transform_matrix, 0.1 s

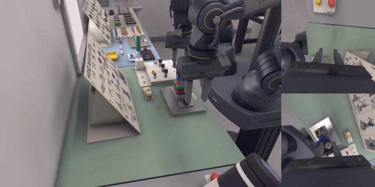R 350 63 965, 0 0 -100, 92 -38 0, 29. L 379 306 983, 0 0 -100, 100 0 0, 36. Base. Camera 587 753 1323, -10 -82 -56, -99 14 -4
right matrix: 0.381 0.925 -0.001 0.350 0.925 -0.381 0.001 0.063 0.000 -0.001 -1.000 0.965; gripper: 0.029
left matrix: -0.005 1.000 -0.001 0.379 1.000 0.005 -0.005 0.306 -0.005 -0.001 -1.000 0.983; gripper: 0.036
base: 0.000 0.000 0.000

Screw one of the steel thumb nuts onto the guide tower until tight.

right matrix: -0.081 0.997 -0.003 0.351 0.997 0.081 -0.001 0.063 -0.001 -0.003 -1.000 0.965
left matrix: -0.005 1.000 -0.001 0.380 1.000 0.005 -0.005 0.306 -0.005 -0.001 -1.000 0.983
